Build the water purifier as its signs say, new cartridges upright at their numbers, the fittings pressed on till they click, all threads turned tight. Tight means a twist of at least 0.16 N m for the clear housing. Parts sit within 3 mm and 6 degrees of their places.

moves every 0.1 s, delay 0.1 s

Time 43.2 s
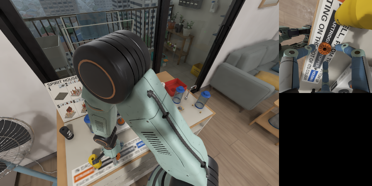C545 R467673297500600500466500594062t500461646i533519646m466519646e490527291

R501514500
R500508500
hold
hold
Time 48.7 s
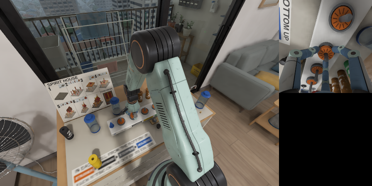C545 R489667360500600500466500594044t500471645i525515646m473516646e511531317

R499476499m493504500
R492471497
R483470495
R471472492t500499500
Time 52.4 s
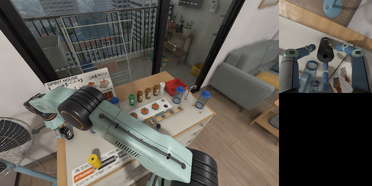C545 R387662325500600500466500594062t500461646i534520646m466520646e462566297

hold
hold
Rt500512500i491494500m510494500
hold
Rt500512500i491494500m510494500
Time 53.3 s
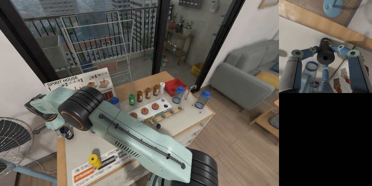C545 R387662325500600500466500594040t500472647i526515647m477513647e462566297

Rt500515495i485491494m513492494
Ri485491494m513492494
Rt500512495
R500492500
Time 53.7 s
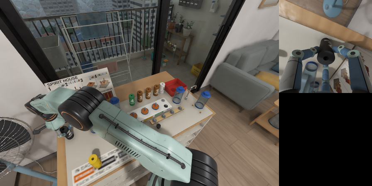C545 R387662325500600500466500594037t500475647i524515646m478513646e462566297

R500480500i487490494m512491494
R500470499
R500465499t500513495i486489493m513491493
R500461500t500514494i483489492m515490492
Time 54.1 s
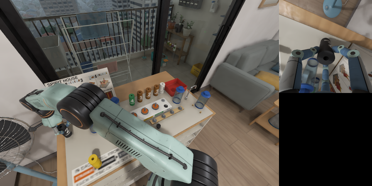C545 R387651325500600501466499594036t500475647i524514646m478513646e464561296

R500461500t500516493i482488491m517489491
R504461502t500517493i481487490
R511460504m517488491
R523462507
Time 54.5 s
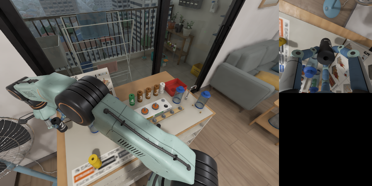C545 R389633326500600501466499594036t500475646i524514646m479513646e469553295

R534465511
R543468514
R549473516
R552480516
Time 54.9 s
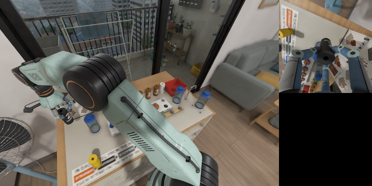C545 R407620332499600501466499594036t500475646i524514646m479513646e483536295

R551488516
R551495516
R551501516
R552505516
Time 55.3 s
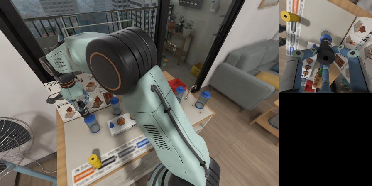C545 R429617340499600500466499594036t500475646i524514646m479513646e498525295

R552508516
R552511517
R552513517
R552514516
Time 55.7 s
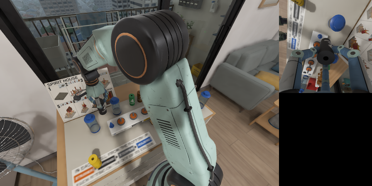C545 R452622348499600500466500594036t500475646i524514646m479513646e509519295

R551515516
R551515516
R552516516
R547515515i482486491
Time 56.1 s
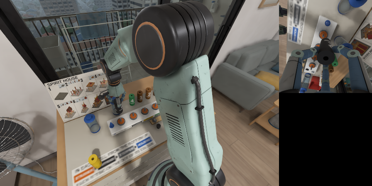C545 R474629355499600500466500594036t500475646i524514646m479513646e517517297

R541515513
R530514510
R520512507
R511510503
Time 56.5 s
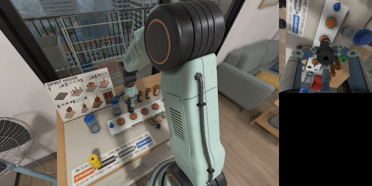C545 R488635360499600500466500594036t500475647i524514646m479513646e520518300

R504508501m516487492
R501505500
R500502500
hold
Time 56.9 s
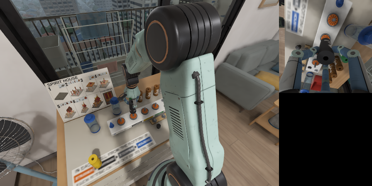C545 R489637361500600500466500594036t500475647i524514646m479513646e520519302

hold
R500504500
R501508500499500501500
R501512500
R501515500
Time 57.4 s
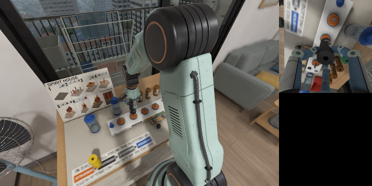C545 R490640361499600499466501594036t500475647i524514646m479512646e519520304

R500519499
R500520500
R500518500
R500513500
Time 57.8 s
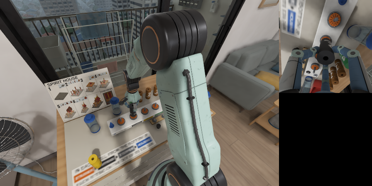C545 R490648361499600499466501594036t500474647i524514646m479512646e517523308

R500507500
hold
Ri483485490m516487491
hold
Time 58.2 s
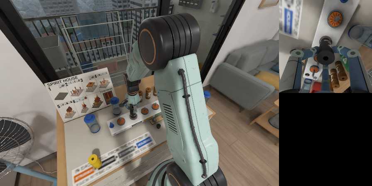C545 R490651361499600499466501594036t500474647i524514646m479512646e516524309

Rt500513495i487489494m512490494
Rt500505498i495496498m504497498
R500499500t500499500i501501500m499501500
R500498500t500497500i502502500m497502500
R500496500t500496500i504503500m496502500
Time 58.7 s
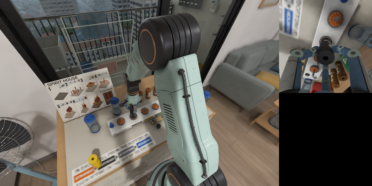C545 R490651361499600499466501594039t500472647i525514646m477513646e516524309

R500490500t500487499i511506500m488506500
R500484500t500490500i509505501m490505501
R500481500i505502500
R500480501
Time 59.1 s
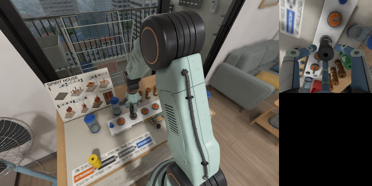C545 R490645360499600499466501594061t500461647i534520647m467518647e518521306

R499482508500497500500i499500500
R497485518500494500500
R496490531500491500500
R495496542500488499500
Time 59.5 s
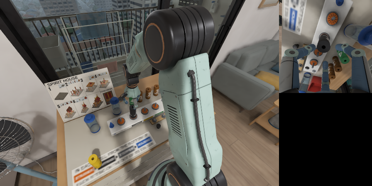C545 R489638366499600499460500592062t500461647i534520647m466519647e518522307

R495504549501486499500
R494510552501485500500
R495515547501486500500
R496518538501488500500
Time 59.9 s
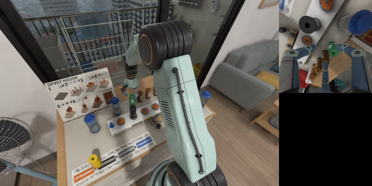C545 R486640387500600499441501581062t500461647i534520647m466519647e515534322

R497518526501492500500
R498517516501495500500
R499515508
R500511502
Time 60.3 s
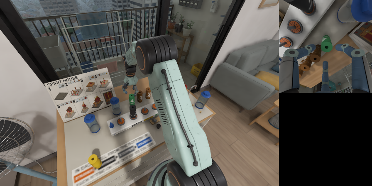C545 R485648397500600499433501574062t500461647i534520647m466519647e513542329

R500506500501500500500
hold
hold
hold
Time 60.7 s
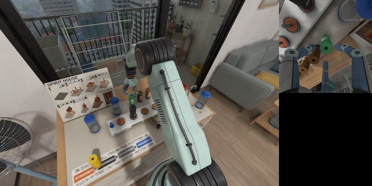C545 R485650398500600500433500574062t500461647i534520647m466519647e513542329

R499509500
R499517500
R499521500
R500521500
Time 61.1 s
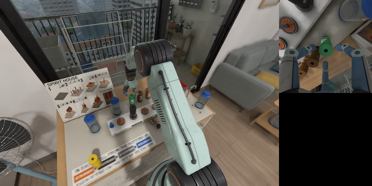C545 R484656398500600500433500574062t500461647i534520647m466519647e512545331

R500519500
R500513500
R500507500
hold
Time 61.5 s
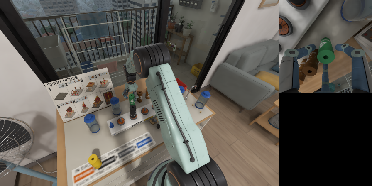C545 R484662398500600500433500574062t500461647i534520647m466519647e511548333

hold
R500500500
Rt500506500i495497500m506497500
Rt500512500i490494500m511494500
Rt500512500i490494500m511494500
Rt500511500i490494500m510494500
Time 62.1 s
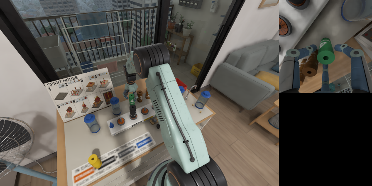C545 R484662398500600500433500574047t500469647i528516647m473515647e511548333

Rt500503499i495497498m505497498
Rt500508496i489493495m511494495
Rt500513494i483490491m517491491
Ri484491492m516491492
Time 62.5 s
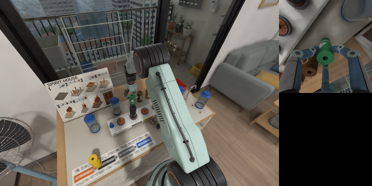C545 R484662398500600500433500574038t500473647i524514647m477513647e511548333

Rt500512495
R500499500t500510496i488493495m511493495
R500497500
R500488500
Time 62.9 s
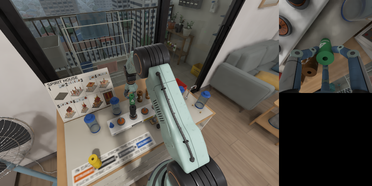C545 R484662398500600500433500574037t500474646i523513646m478513646e511548333

R500478500
R500472500
R500469500t500511496i486492494m514492494
R500469500t500513495i484490493m516491492
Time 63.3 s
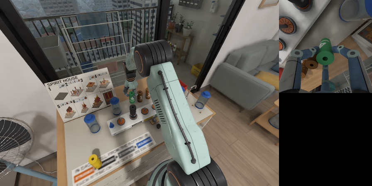C545 R484652398500600500433500574037t500473646i523514646m477513646e512542329

R500468500t500515494i482489491m518490491
R500469500
R501472500
R508476497
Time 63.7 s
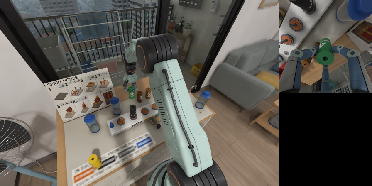C545 R484639398500600500433500574036t500474646i523513646m478513646e514537325

R517480494
R528486490
R538491487
R546496485
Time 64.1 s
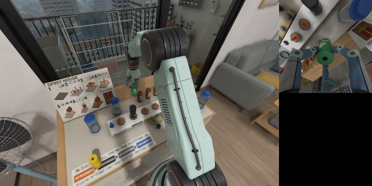C545 R494631395500600500433500574036t500474646i523513646m478513646e520530320

R550501483
R552504482
R550506483
R544508485
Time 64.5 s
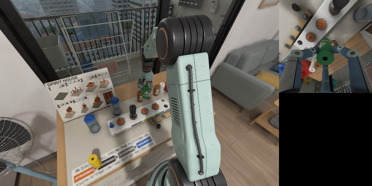C545 R516632388500600500433499574036t500474646i523513646m478513646e530524314

R536509487
R525508491
R515507495
R506506498
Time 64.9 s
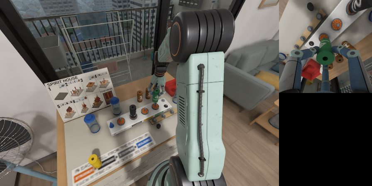C545 R530636383499600500433500574036t500474646i523513646m478513646e534522313

R502505499
R500503500
Rm517489492
hold
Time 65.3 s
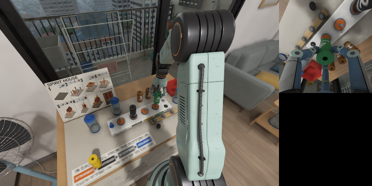C545 R531638383500600500433500574036t500474646i523513646m478513646e534523314

hold
R499503500
R498508500
R499512500
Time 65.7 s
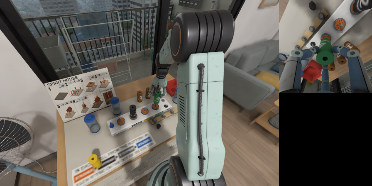C545 R531639383500600500433500574036t500474646i523513646m478512646e534523315

R500515500
R500519499
R500520500
R500518500
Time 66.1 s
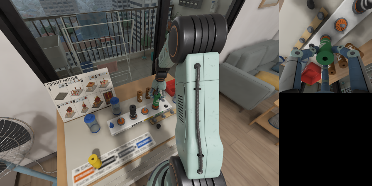C545 R530646383500600500433500574036t500474646i523513646m478512646e533526319

R500513500
R500507499
hold
Ri483489492
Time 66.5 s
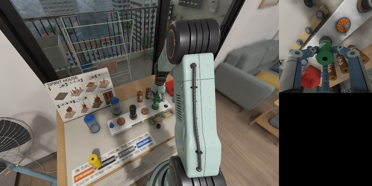C545 R530651383500600500433500574036t500474646i523513646m478512646e533528320

hold
Rt500511495i487491494m513492494
R500500500t500504499i496497499m505497499
R500499500t500499500i501501500m499500500
R500498500t500497500i502502500m497501500
R500496500t500495500i504502500m496502500
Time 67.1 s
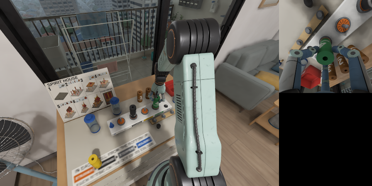C545 R530650383500600500433500574041t500472646i525515646m476513646e533528320

R500487500t500492500i507504500m493505500
R500479500500499500500t500494500i506503500m494504500
R502476498500492500500i503502500
R505478495500484500500
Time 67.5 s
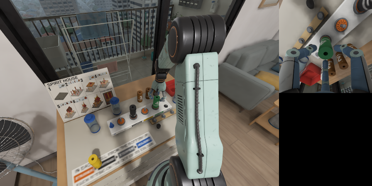C545 R530644383500600500431500573054t500465646i531518646m470517646e533526318

R507482491500472500500
R509487488500462500500
R512491487500455499500
R513495486500452499500
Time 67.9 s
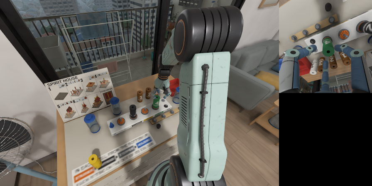C545 R535636378500600500403500525056t500464646i531518646m469518646e535520310

R512500485500450500500
R513503484500449500500
R513508484500449499500
R512513485500451499500
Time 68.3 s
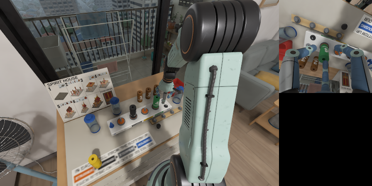C545 R540638371500600500413500451056t500464646i531518646m469518646e537518306

R511519487500455499500
R509523490500464499500
R507527493500475500500
R504530495500484500500
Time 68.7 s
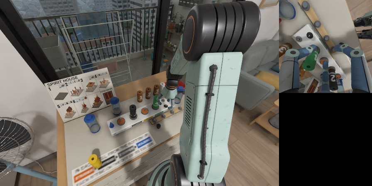C545 R545648367500600500451500413056t500464646i531518646m469518646e539520310

R502531498
R500531499500498500500
R500528500
R500526500
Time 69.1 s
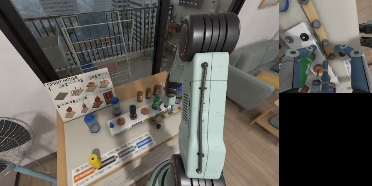C545 R545661366500600500458499409056t500464646i531518646m469518646e540526319

R500521500
R500515500
R500508500
hold
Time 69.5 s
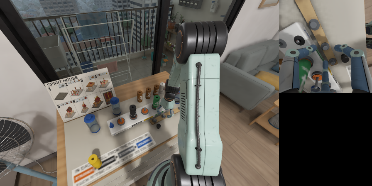C545 R545668366499600500458500409056t500464646i531518646m469518646e540530324

R500500500
hold
Rt500505500i496497500m505497500
Rt500511500i491494500m510494500
Rt500511500i491494500m510494500
Rt500510500i491495500m509495500
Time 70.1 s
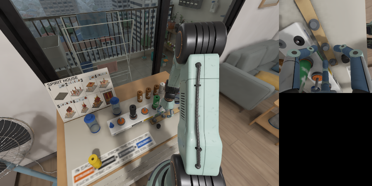C545 R545668366499600500458500409042t500472646i526515646m475514647e540530324

Rt500503499i496498498m505498498
Rt500503500i497498500m503498500
Rt500503499i496498499m504498499
Rt500508498i491495497m509495497
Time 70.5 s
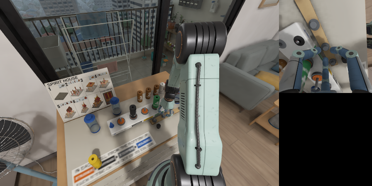C545 R545668366499600500457500409028t500478646i519511646m481511646e540530324

Rt500501500i499500500m501499500
Rt500504499i495497498m506497498
R500501500t500496502i504502503m496503503
R499508500m496502502
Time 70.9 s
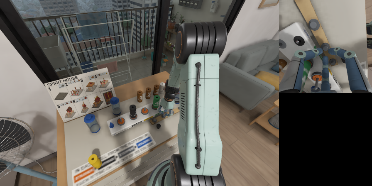C545 R545668366499600500457500409017t500483645i514508644m487508644e540530324

R498516501i504502502
R499518501
R500514500
R500508500
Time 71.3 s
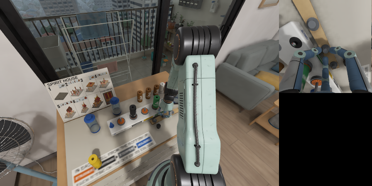C545 R545674366499600500457499410025t500479647i518510647m482510647e540534328

hold
hold
hold
Rt500505500i496498500m504498500
hold
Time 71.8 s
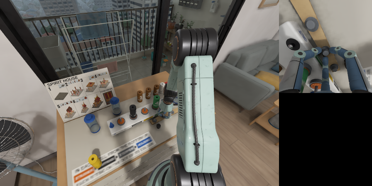C545 R545676366499600500457500409024t500480647i518510647m483510647e540535329

Rt500505500i496498500m505498500
Rt500505500i496497500m505497500
Rt500505500i496497500m505497500
Rt500502499i498499499m502498499
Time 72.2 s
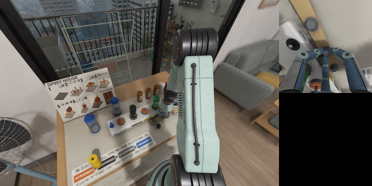C545 R545675366499600500457500409015t500485647i514508647m487508648e540535329

Rt500505496i492496495m507496495
Rt500509494i487493492m512493492
Rt500511495i487492492m514492492
hold
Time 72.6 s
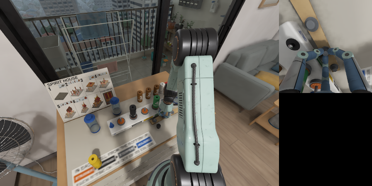C545 R545676366499600500458500409013t500486646i513508646m488507646e540535329

R500494500
R500484500m513493492
R500475500
R500471500
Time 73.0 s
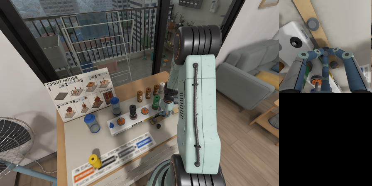C545 R545669366499600500458500409012t500486646i512508646m488507646e540531324

R496468500500501500500
R489467500500503500500
R478466499500506500500
R467466498499509500500
